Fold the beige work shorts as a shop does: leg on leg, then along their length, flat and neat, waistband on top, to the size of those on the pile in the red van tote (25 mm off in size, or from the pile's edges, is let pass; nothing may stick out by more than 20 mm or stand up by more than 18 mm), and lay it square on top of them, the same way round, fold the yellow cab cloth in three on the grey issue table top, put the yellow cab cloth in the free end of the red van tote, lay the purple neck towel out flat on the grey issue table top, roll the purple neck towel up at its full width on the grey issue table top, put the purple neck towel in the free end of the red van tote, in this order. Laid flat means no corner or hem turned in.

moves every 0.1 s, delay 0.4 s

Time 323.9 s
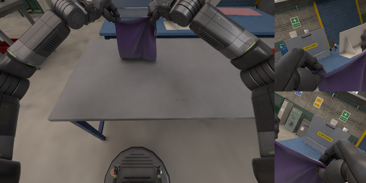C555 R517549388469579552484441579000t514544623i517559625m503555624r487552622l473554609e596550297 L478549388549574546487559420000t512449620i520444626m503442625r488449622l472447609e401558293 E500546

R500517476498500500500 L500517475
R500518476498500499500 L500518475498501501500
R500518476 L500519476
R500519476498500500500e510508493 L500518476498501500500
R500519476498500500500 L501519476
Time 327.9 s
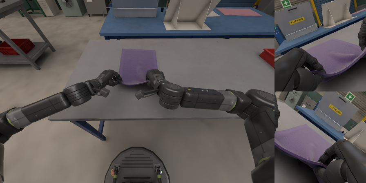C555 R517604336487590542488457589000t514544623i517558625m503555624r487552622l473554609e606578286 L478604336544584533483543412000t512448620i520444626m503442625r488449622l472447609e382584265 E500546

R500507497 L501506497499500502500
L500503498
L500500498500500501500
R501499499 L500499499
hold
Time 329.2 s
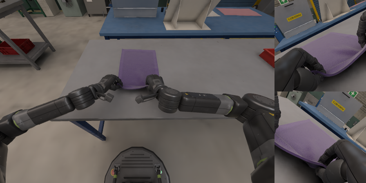C555 R517610334487591539487459591000t514543623i517558625m504555624r487552622l473554609e606581284 L478610334538587532481541411000t514448620i523444626m503442626r488449622l472447609e383586265 E500546

R500498497t499494501i501503500m500503500r500503500l500504500 L501498497t502512502i499496500m501498500r500497500l500496500
R501498497t500495500i500505500m500505500r500505500l500506500e500496502 L501498497i500494501m500495500r500495500l500494500
R501498497t500498500m500503500r500503500l500503500 L501498497t500500499i500498500m500498500r500497500l501497500
R501498497t500496500i500505500m500505500r500506500l500506500 L500498497t500503499i500495500m500495500r500494500l501494500
R500498496t500498500i500503500m500502500r500503500l500503500 L500497496t500501500i500498500m500498500r500498500l500498500
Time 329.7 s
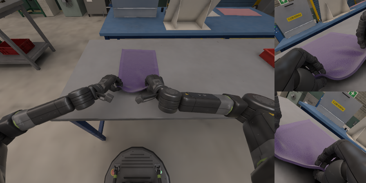C555 R517610334487591539488459590012t515533624i521560625m504560625r487560622l473562609e606581284 L478610334538587532481541411012t515468625i521441625m504440625r488440622l472438609e383586264 E500546

R500498496t500495500i500505500m500505500r500505500l500505500 L500498496t500505500i500494500m500494500r500494500l500494500
R500498496t500497500i500502500m500503500r500502500l500502500 L501498496t500502500i500497500m500497500r500497500l500497500
R500498496t500494500i500506500m500506500r500506500l500506500 L501498496499500500500t500506500i500494500m500494500r500494500l500494500
R500498496t500497500i500502500m500502500r500502500l500502500 L501497496t500502500i500498500m500498500r500498500l500498500
R500498495499500499500t500494500i500506500m500506500r500506500l500506500 L500497495t500506500i500494500m500494500r500494500l500494500
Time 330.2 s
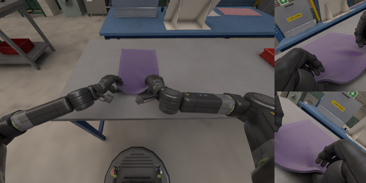C555 R517609333487591539487459590022t515528624i521566625m504565625r487566622l472568610e606580285 L478609333538587532481541411023t515472624i521435625m504435625r488434622l473432609e382585264 E500546

R500497494t500497500i500502500m500502500r500502500l500502500 L500498494499500501500t500502500i500498500m500498500r500498500l500498500
R500497494499500500500t500494500i500506500m500506500r500506500l500506500 L500498494t500507500i500494500m500494500r500494500l500494500
R501497494499500500500t500498500i500502500m500502500r500502500l500502500 L500498494499500500500t500503500i500498500m500498500r500498500l500498500
R501498494t500493500i500506500m500506500r500506500l500506500 L500497494499500500500t500507500i500494500m500494500r500494500l500494500
R501497494499500500500t501498500i500502500m500502500r500502500l500502500 L500497494t500502500i500498500m500498500r500498500l500498500
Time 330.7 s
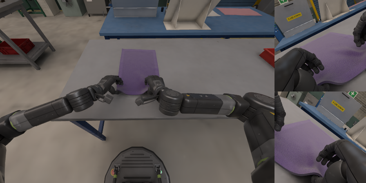C555 R517608331488591539487460591036t515521624i521572625m504573625r487573622l472575610e605580285 L478608331538587531481540410036t515478624i521427625m504427625r488427622l473425609e382585264 E500546

R500497494499500500500t501493500i500507500m500506500r500507500l500506499 L501496494499500500500t500507500i500494500m500493500r500494500l500495500
R501496495498500500500t500498500i500502500m500502500r501502500l500502499 L501496495498500501500t500502500i500498500m500498500r500498500l500498500
R503494496496499501500t500495500i500505500m500505500r501505500l500505500 L501494496497499502500t500505500i500495500m500495500r500495500l500496500
R506491497495499502500t500498500i500502500m500502500r500501500l500502500 L500491497496498503500t500502500i500498500m500498500r500498500l500498500
R510486497494499502500t500497500i500503500m500503500r500503500l501502500 L500487496495498504500t500503500i500497500m500497500r500497500l500497500
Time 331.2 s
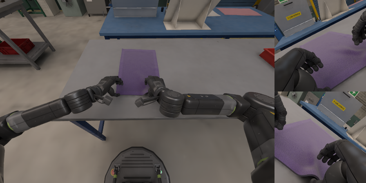C555 R517608328488592537487462591048t515515624i521578625m504578625r487579622l472581610e606580285 L478608328538588529481538410048t515485624i521422625m504422625r488421622l472419609e381584263 E500546

R513483496494499502500l500501500 L500483496495498504500t500502500
R517479497494499503500t500498500i500502500m500502500r500502500l500502500 L499479496495498504500t500502500i500498500m500498500r500498500l500498500e504485515
R519479498494499503500t500498500m500502500r500502500l500502500 L498478497495498504500t500502500e504484515
R517481498495499502500 L498480498496498503500i500499500r500499500e504486513
R513485498496499502500 L499485498497498502500
